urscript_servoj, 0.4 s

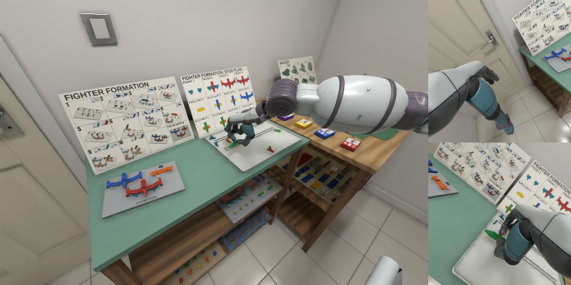R joints 141 90 -106 124 69 -53 31, 644 -425 66, 6 1 -100, 98 18 6, 1, tips 24 43 134, 27 74 136, 9 55 79. L joints 118 86 -52 137 82 -87 51, 540 345 244, 0 0 -100, -100 0 0, 119, tips 22 14 152, 30 -130 154, 6 -130 154. Torso joints 283. Base. Head -34 36. Camera 250 -49 449, 68 -45 -58, -55 -83 0
servoj([2.4554, 1.5650, -1.8509, 2.1706, 1.2112, -0.9190, 0.5452]) # right
rq_move(253) # right
set_thumb([0.024, 0.043, 0.134]) # right
set_index([0.027, 0.074, 0.136]) # right
set_middle([0.009, 0.055, 0.079]) # right
servoj([2.0561, 1.4946, -0.9139, 2.3992, 1.4384, -1.5235, 0.8890]) # left
rq_move(0) # left
set_thumb([0.022, 0.014, 0.152]) # left
set_index([0.030, -0.130, 0.154]) # left
set_middle([0.006, -0.130, 0.154]) # left
set_torso([0.283])
set_base([0.000, 0.000, 0.0000])
set_head([-0.5872, 0.6234])

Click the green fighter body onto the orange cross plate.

servoj([2.5284, 1.3853, -1.9323, 2.1060, 1.4744, -0.8349, 0.2016]) # right
rq_move(255) # right
set_thumb([0.025, 0.048, 0.132]) # right
set_index([0.028, 0.069, 0.134]) # right
servoj([1.9773, 1.4920, -0.8403, 2.4000, 1.4324, -1.5254, 0.8880]) # left
set_torso([0.285])
set_base([0.000, 0.000, -0.0001])
set_head([-0.5847, 0.6237])
